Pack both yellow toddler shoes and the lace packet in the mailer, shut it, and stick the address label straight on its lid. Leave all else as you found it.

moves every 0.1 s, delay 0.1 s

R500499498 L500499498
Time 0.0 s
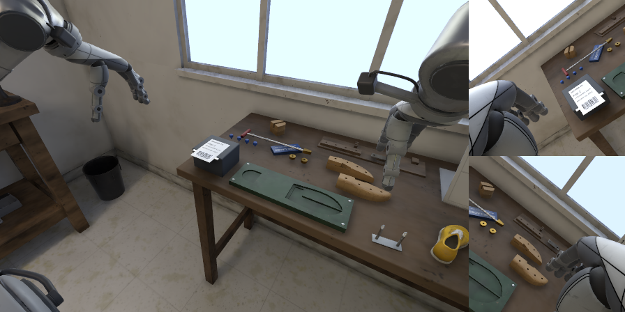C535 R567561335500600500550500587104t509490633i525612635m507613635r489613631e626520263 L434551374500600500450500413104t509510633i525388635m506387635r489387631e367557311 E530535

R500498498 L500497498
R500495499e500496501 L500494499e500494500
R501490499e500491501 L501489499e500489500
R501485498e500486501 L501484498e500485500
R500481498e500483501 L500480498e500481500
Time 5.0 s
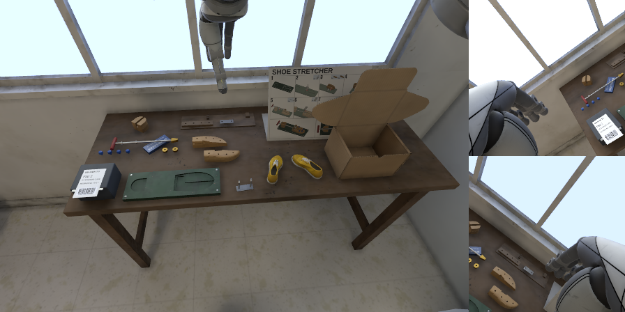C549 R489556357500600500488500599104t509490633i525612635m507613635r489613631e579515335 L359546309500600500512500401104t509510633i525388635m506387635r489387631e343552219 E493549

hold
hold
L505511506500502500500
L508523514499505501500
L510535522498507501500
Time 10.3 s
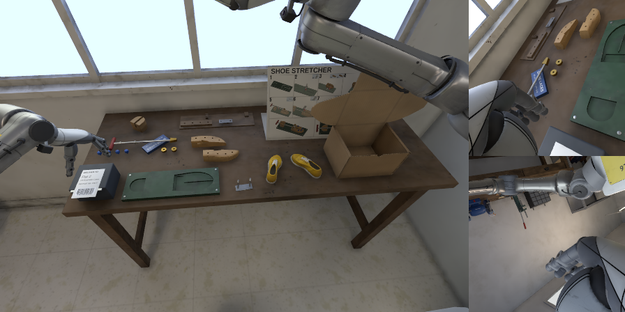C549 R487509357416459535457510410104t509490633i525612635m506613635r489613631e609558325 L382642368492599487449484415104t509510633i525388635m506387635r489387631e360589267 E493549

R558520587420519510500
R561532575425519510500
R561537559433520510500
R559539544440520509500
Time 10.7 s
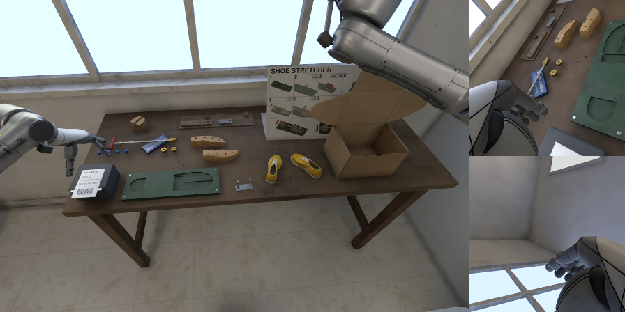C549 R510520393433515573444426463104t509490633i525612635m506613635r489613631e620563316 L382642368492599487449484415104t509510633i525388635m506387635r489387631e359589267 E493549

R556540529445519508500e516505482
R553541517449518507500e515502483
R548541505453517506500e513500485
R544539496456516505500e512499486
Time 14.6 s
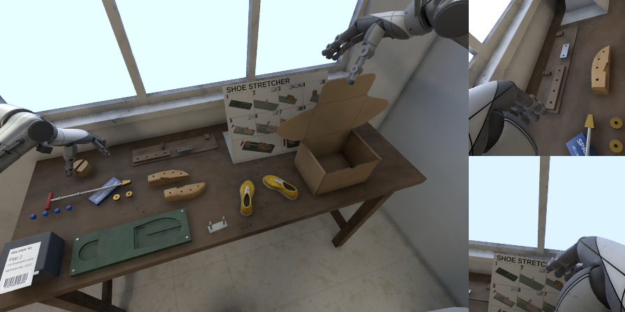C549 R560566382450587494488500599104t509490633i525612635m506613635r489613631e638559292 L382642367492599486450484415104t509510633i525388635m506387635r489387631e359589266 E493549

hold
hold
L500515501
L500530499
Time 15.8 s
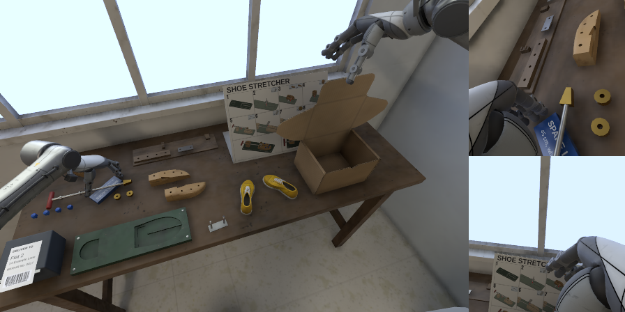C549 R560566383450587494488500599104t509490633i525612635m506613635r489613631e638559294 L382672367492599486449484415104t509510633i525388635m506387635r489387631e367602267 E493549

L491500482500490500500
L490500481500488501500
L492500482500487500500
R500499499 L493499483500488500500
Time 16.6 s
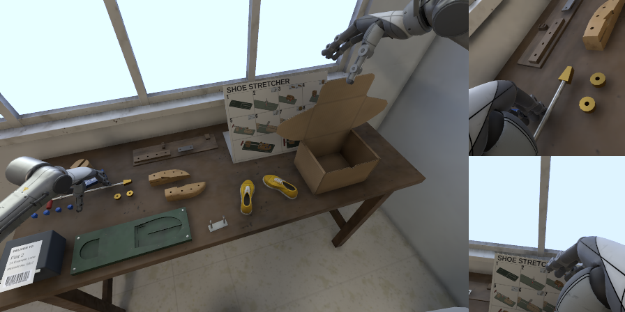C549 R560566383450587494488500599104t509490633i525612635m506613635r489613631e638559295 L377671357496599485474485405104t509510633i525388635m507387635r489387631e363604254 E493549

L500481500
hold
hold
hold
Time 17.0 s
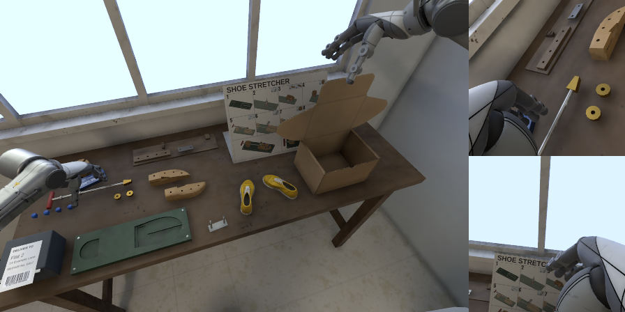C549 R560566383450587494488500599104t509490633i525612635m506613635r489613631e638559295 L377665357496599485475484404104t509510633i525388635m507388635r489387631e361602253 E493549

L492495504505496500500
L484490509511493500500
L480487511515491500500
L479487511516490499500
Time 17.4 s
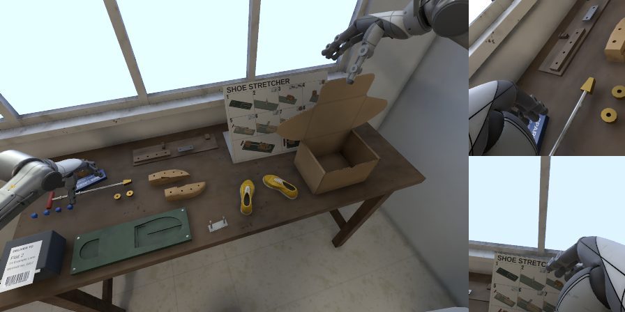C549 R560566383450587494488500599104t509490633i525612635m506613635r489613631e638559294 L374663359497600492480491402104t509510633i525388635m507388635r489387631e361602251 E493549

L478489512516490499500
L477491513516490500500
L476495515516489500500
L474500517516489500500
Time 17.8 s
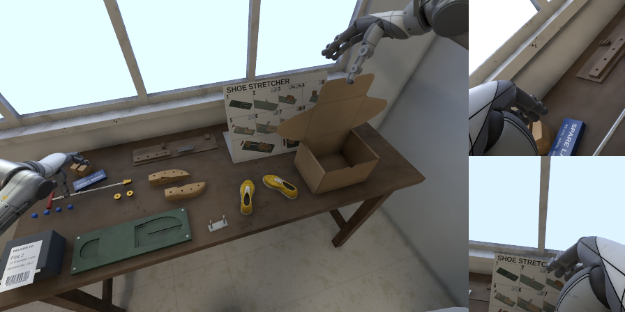C549 R560566383450587494488500599104t509490633i525612635m506613635r489613631e638559295 L364658366498599516496516401104t509510633i525388635m507388635r489387631e363607246 E493549

L471505518516490500500
L470508519516490500500
L472508518515491500500
L477507515513492501500
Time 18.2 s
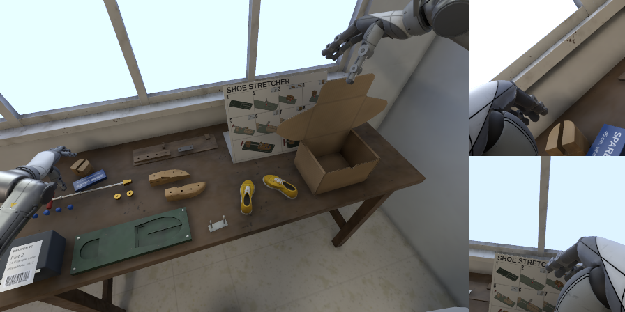C549 R560566383450587494488500599104t509490633i525612635m506613635r489613631e638559295 L352660375495593536510536407104t509510633i525388635m507388635r489387631e370615246 E493549

L486504508508495501500
hold
L500499500501499501500
hold
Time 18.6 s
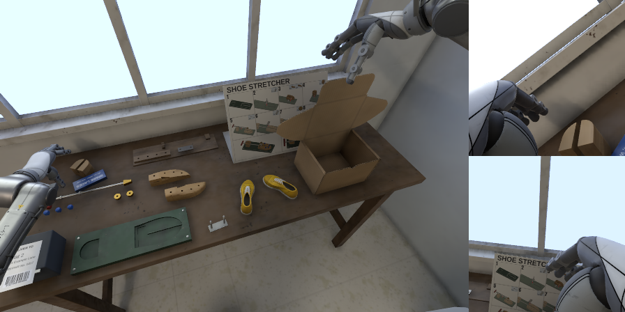C549 R560566383450587494488500599104t509490633i525612635m506613635r489613631e638559294 L347661378493589544515545412104t509510633i525388635m507388635r489387631e376620249 E493549

hold
L500499499
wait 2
L500498498
hold
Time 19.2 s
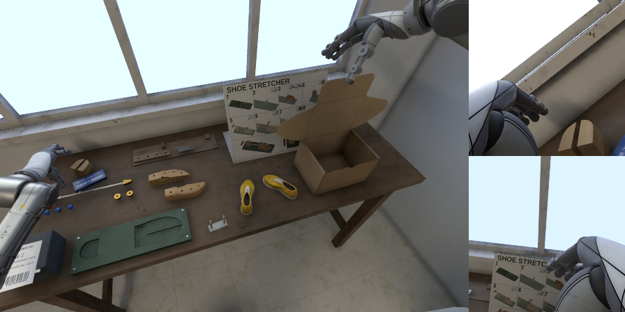C549 R560566383450587494488500599104t509490633i525612635m506613635r489613631e638559295 L347661379492589544515545412104t509510633i525388635m507388635r489387631e377620250 E493549

hold
hold
L501510500
L503520501
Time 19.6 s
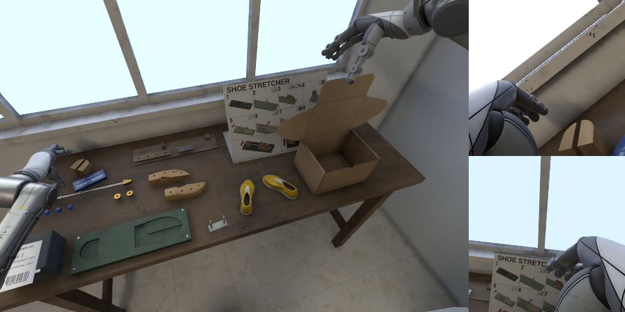C549 R560566383450587494488500599104t509490633i525612635m506613635r489613631e638559295 L347661378492589544515545412104t509510633i525388635m507388635r489387631e376620249 E493549

L507521503501499500500
L511513507501497500500
L515507509500495500500
L517501510500495500500
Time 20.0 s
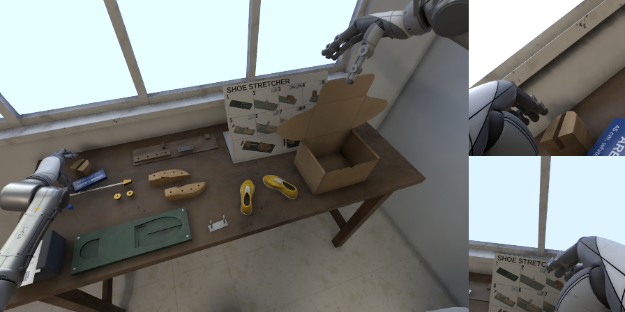C549 R560566383450587494488500599104t509490633i525612635m506613635r489613631e638559295 L350669381491589545518545413104t509510633i525388635m507388635r489387631e382624252 E493549

L518500510500494500500
L518499511500494501500
L518498512500494501500
L515496510500495500500
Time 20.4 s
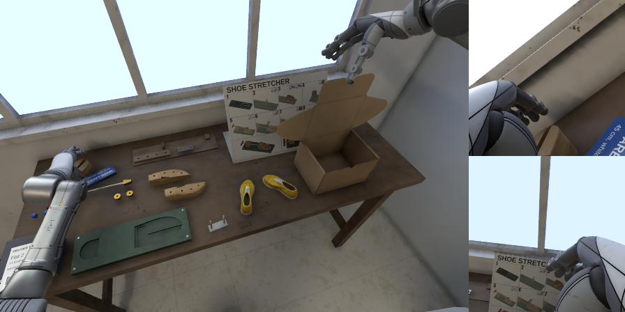C549 R560566383450587494488500599104t509490633i525612635m506613635r489613631e638559295 L357669385488589543525545414104t509510633i525388635m507388635r489387631e394630258 E493549

L507488504500495500500
L498481499501495501500
L496485497
L497493498500499500500
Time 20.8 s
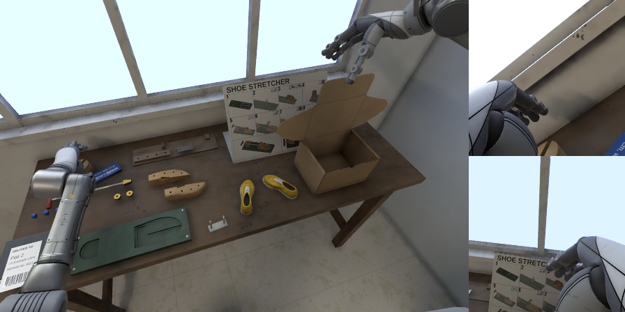C549 R560566383450587494488500599104t509490633i525612635m506613635r489613631e638559294 L359664387484589543530546416104t509510633i525388635m507388635r489387631e402632261 E493549

hold
hold
L500500499
hold
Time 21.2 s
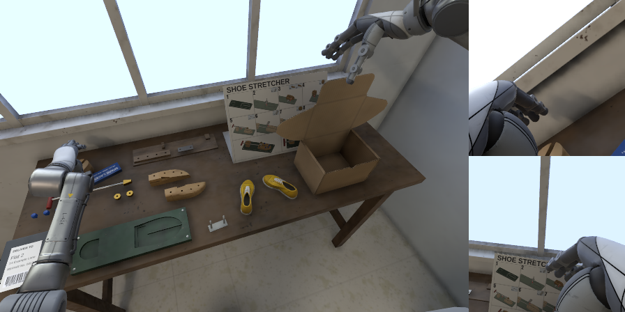C549 R560566383450587494488500599104t509490633i525612635m506613635r489613631e638559294 L358664387484589543531545416104t509510633i525388635m507388635r489387631e401632261 E493549

L505498499498498499500t501496500i500503500m500504500r500504500
L513494500493495497500t501493500i500507500m500508500r500507500
L520492502489492496500t502490500i500509500m500510500r500510500
L523493502486490495500t502490500i500509500m500510500r500510500
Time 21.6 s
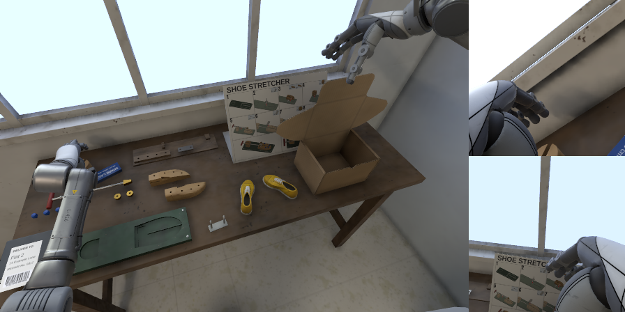C549 R560566383450587494488500599104t509490633i525612635m506613635r489613631e638559295 L362663387485592536536539415094t510504633i525394635m507393635r489392631e404633263 E493549

L523495502486490495500t502490500i500510500m500510500r500510500
L522499502486490495500i500510500m500511500r500510500
L520503501486490495500t501494500i500506500m500505500r500505500
L519504502486489495500t501494500i500505500m500505500r500505500
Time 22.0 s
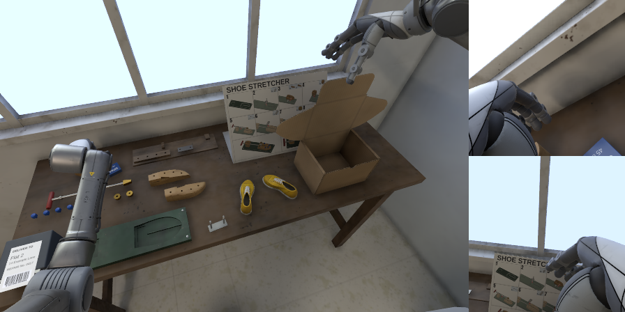C549 R560566383450587494488500599104t509490633i525612635m506613635r489613631e637559294 L371662387488598516550520416070t511493633i525406635m506407635r489405631e411631272 E493549

L518508501487490495500t500494500m500501500r500504500e510487527
L516513501489492496500t501487500i500508500m500504500r500503500e502487521
L509517500492495498500t500500501i500501500m500500501e497490514
L503519499496498499500m500501500
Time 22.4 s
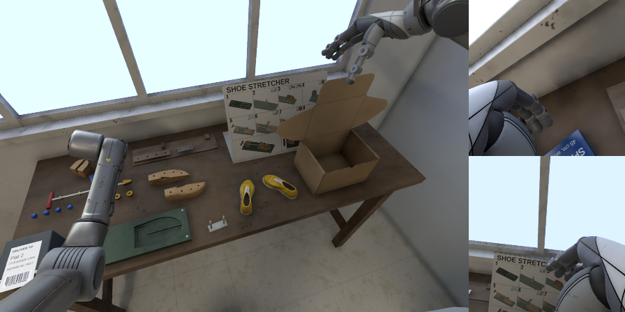C549 R560566383450587494488500599104t509490633i525612635m506613635r489613631e637559294 L378667387494600498561503421055t513483634i525413635m506410635r489409631e415627281 E493549

L501520499t499505500
L500520499
L500515499500500500500
hold
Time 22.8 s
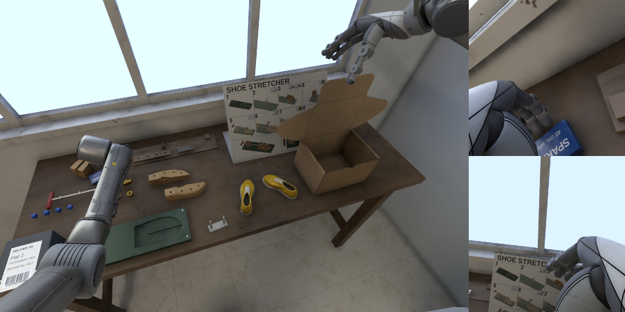C549 R560566383450587494488500599104t509490633i525612635m506613635r489613631e638559294 L379675387494600496562500421061t512488634i525410635m506410635r489409631e416626283 E493549

hold
L499501498
hold
L499501499t501496500i500504500m500503500r500504500
Lt501493500i500507500m500507500r500507500
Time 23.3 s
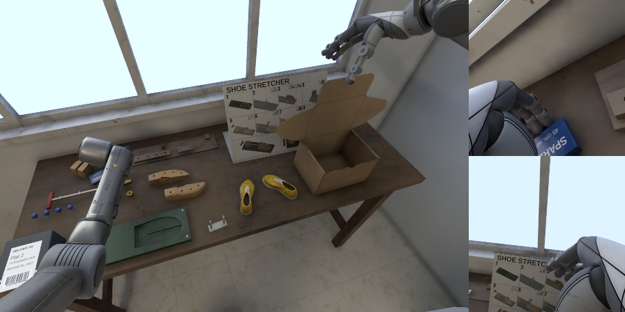C549 R560566383450587494488500599104t509490633i525612635m506613635r489613631e637559294 L379676387494600496562501422061t512488634i525410635m506410635r489410631e416626283 E493549

Lt502490500i500510500m500510500r500510500
Lt502489500i500512500m500511500r500510500
Lt502490500i500512500m500511500r500511500
Lt500501500i500501500m500500499r500504500
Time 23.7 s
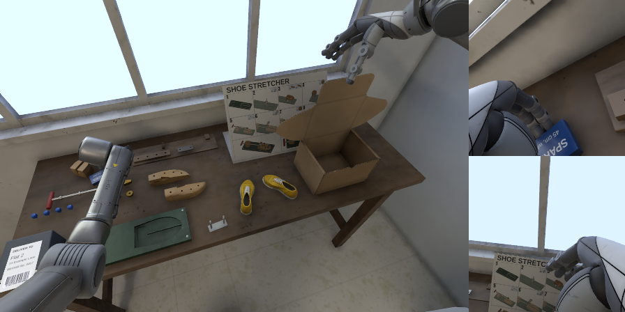C549 R560566383450587494488500599104t509490633i525612635m506613635r489613631e637559294 L379676388494600496562501422042t514478634i525419635m506421636r489421631e416626283 E493549

Lt500492499i500500499m500501499
Lt501482496i499504499m500503498
Lt502476494i499508498m500505498r500503499
Lt501479495i499509499m500506499
Lt501478495i499512498m500509498
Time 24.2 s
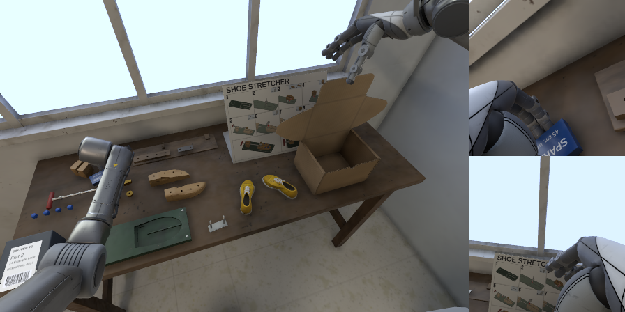C549 R560566383450587494488500599104t509490633i525612635m506613635r489613631e637559294 L379676387494600496562501422040t514476634i524420635m506421635r489421632e415626283 E493549

Lt501479495
Lt501478495
Lt501478495
Lt501478495
R499497498 L500499498t501478494
R499490498e498493502 L500493498t501478494e500490503
R499483498e498485503 L499485498t501478494e499482503
R499480498e498482503 L499481499t501478494i500511498e499478503
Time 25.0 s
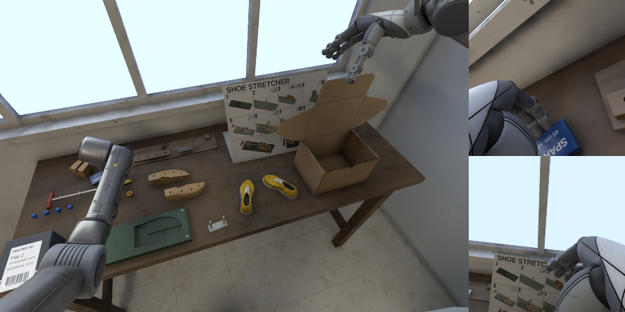C549 R560566382450587494488500599104t509490633i525612635m506613635r489613631e638559294 L379676387494600496562500422039t514476634i524421635m507421635r489422631e416626283 E493549

R499486498e498488503 L499486498t501478494e500483503
Lt501478495
Lt501478495
Lt501478495
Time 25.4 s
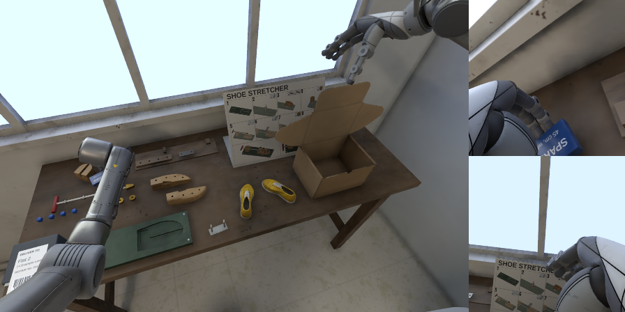C549 R560566383450587494488500599104t509490633i525612635m506613635r489613631e638559294 L379677387494600496562501422039t514476634i525421635m507421635r489422631e416626283 E493549

Lt501478494i499510498
Lt501478494
L501494498t501478494
L504483497500503500500t501478494
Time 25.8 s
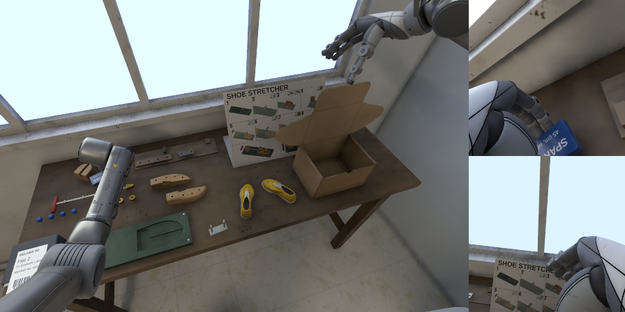C549 R560566383450587494488500599104t509490633i525612635m506613635r489613631e638559294 L379676387494600496562500422039t514477634i525421635m507421635r489422631e416626283 E493549

L508470496500507500500t500478494
L513459494500511500500t500478494
L519456492500514499500t500478495
L525460489499516499500t500478495
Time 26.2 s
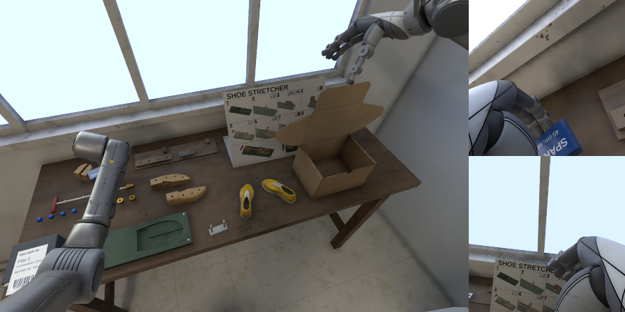C549 R560566383450587494488500599104t509490633i525612635m506613635r489613631e638559294 L382666386494600497555501417039t514477634i525421635m507421635r489422631e415628280 E493549

L529468488499518500500t500478494
L532477487499519500500t500478494
L533484487500519499500t500478494
L534488487500519499500t500478494
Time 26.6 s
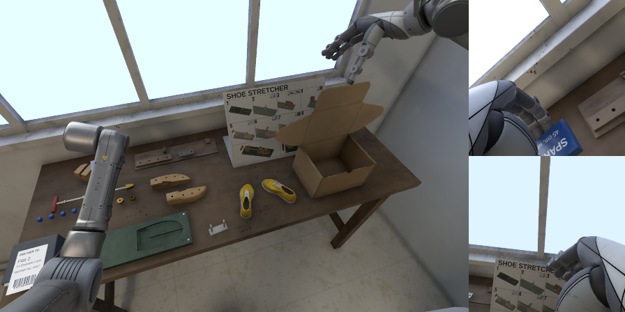C549 R560566383450587494488500599104t509490633i525612635m506613635r489613631e638559294 L394653382492600498533501406039t514477634i525421635m507421635r489422631e414630276 E493549

L535491486499519499500t500478494
L535492486499519499500t500478495
L535492486499519499500t500478495
L534492486500519499500t500478494
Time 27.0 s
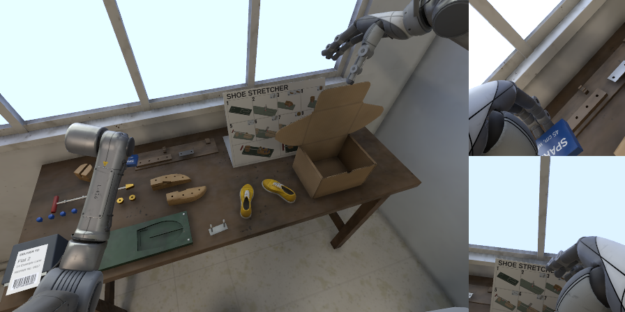C549 R560566383450587494488500599104t509490633i525612635m506613635r489613631e638559294 L408648377492600500507501400039t514477634i525421635m507421635r489422631e415633272 E493549

L534491486500519499500t500478494
L534492485499518499500t500478494
L535492486499518499500t500478494
L534492486500519499500t500478494
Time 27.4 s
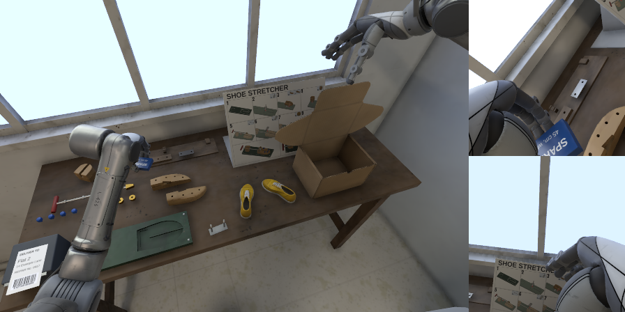C549 R560566383450587494488500599104t509490633i525612635m506613635r489613631e637559294 L422645371493600502481501402039t514477634i525421635m507421635r489422631e415634269 E493549

L534491486500519499500t500478495
L534491486499519499500t500478495
L535491486499519499500t500478494
L534491486500519499500t500478494
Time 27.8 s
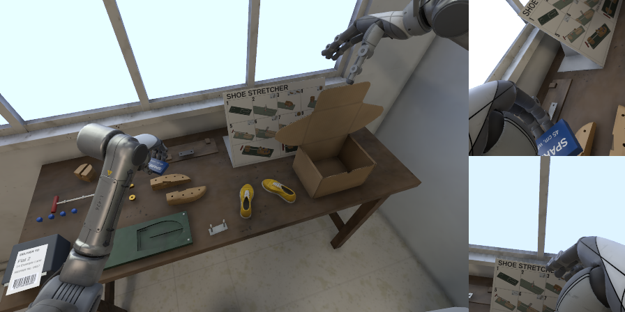C549 R560566383450587494488500599104t509490633i525612635m506613635r489613631e637559294 L435642367494600504459501409039t514477634i525421635m507421635r489422631e415634268 E493549

L533492486500518499500t500478494
L530492488500517500500t500478494
L524494490499514500500t500478494
L514496494t500478494
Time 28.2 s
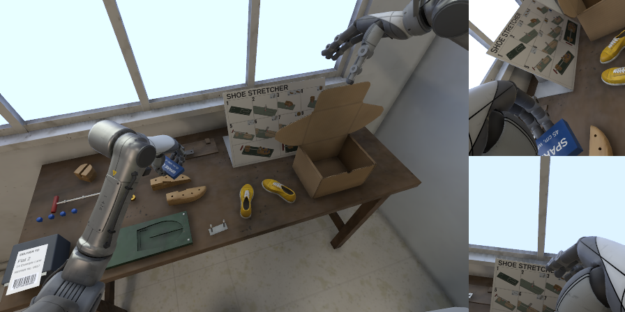C549 R560566383450587494488500599104t509490633i525612635m506613635r489613631e637559294 L451639361495600506435501424039t514477634i525421635m507421635r489422631e415634270 E493549

Lt499478495
L499499499500500499500t499478495
Lt499478494
Lt499478494 B500499500
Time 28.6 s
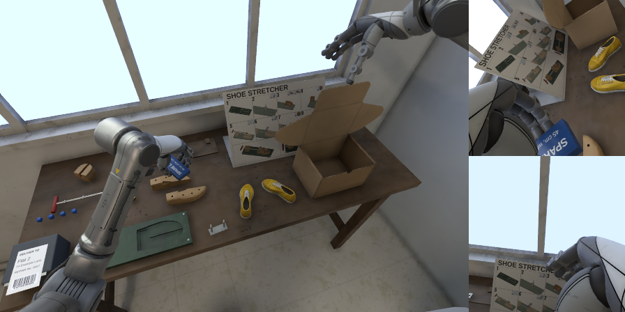C549 R560566383450587494488500599104t509490633i525612635m506613635r489613631e637559294 L454638360495600505430501429039t514477634i525421635m507421635r489422631e415633271 E493549

Lt499478494 B499495501
Lt499478494 B498488503
Lt499478494 B497480505
Lt499478494 B497472507
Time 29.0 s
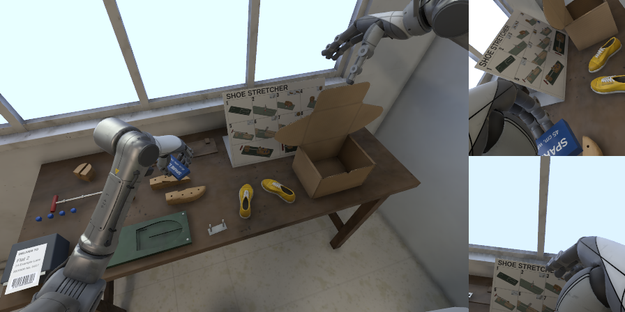C549 R560566383451587494488500599104t509490633i525612635m506613635r489613631e639559294 L455638360496600505430501429039t514477634i525421635m507421635r489422631e417633271 E493549

Lt499478494 B496464509
L502499499t499478494r501504499 B495457510
Lt499478494 B493451512
Lt499478494 B493446513
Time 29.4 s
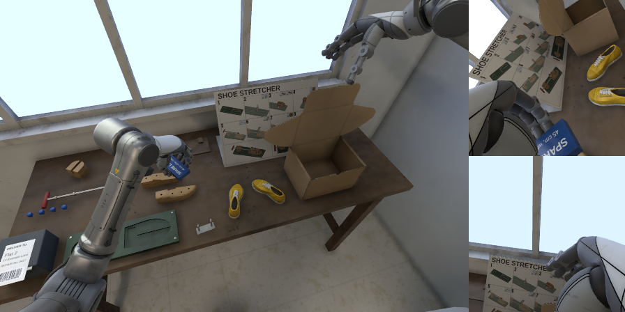C549 R560566383451587494488500599104t509490633i525612635m506613635r489613631e638559294 L455638360496600505430501429039t514477634i525421635m507421635r489422631e416633271 E493549

Lt499478494r500504499 B493441514
Lt499478494 B492437515
Lt499478494 B492434516
Lt499478495 B492432517
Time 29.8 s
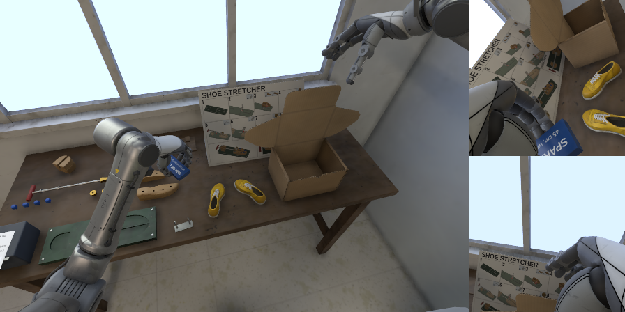C549 R560566383450587494488500599104t509490633i525612635m506613635r489613631e638559295 L455638360496600505430501429039t514477634i525421635m507421635r489422631e416633271 E493549

Lt499478495 B492431517
Lt499478494 B491431517
Lt499478494 B491432516
Lt499478494 B492434516
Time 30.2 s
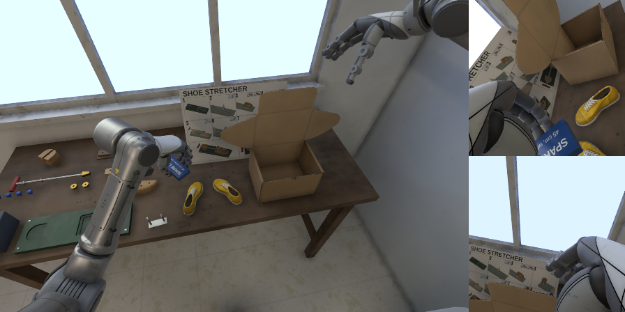C549 R560566383450587494488500599104t509490633i525612635m506613635r489613631e637559294 L454638360496600505430501429039t514477634i525421635m507422635r489422631e415633271 E493549

Lt499478494 B492437515
Lt499478494 B493441514
Lt499478494 B493445513
Lt499478494 B494451512
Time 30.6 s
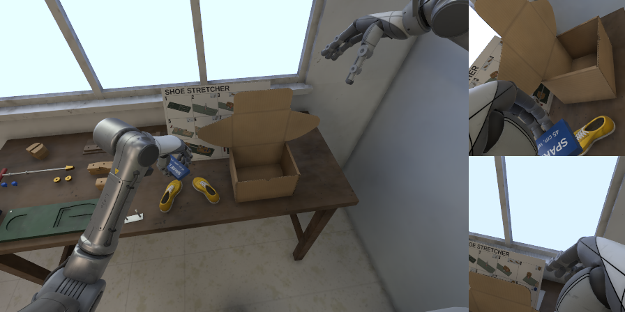C549 R560566383450587494488500599104t509490633i525612635m506613635r489613631e637559295 L454638360496600505430501429039t514477634i525421635m507421635r489422631e415633271 E493549

Lt499478494 B494457511
Lt499478494 B495464509
Lt499478495 B496471507
Lt499478495 B498479505
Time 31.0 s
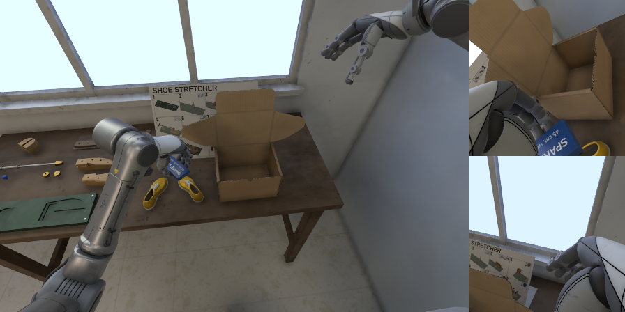C549 R559566383450587494488500599104t509490633i525612635m506613635r489613631e636559295 L454638360496600505430501429039t514477634i525421635m507421635r489422631e414633271 E493549

Lt499478494 B499487503
Lt499478494
Lt499478494
Lt499478494
